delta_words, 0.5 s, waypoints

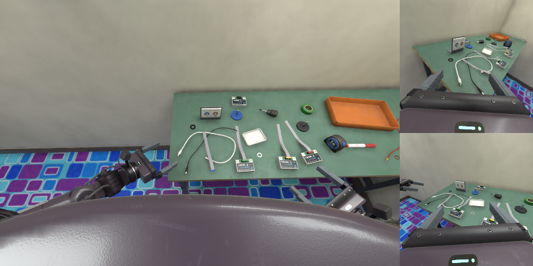R 334 520 130, -50 25 83, 85 -3 52, 110. L -136 600 249, 71 34 62, 68 -10 -73, 110. Base. Camera 1514, 0 87 50, 100 0 0

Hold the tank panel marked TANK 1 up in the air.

R left 2 away 4 tipaway 0 L left 2 down 1 away 4 tipaway 0 B501500500
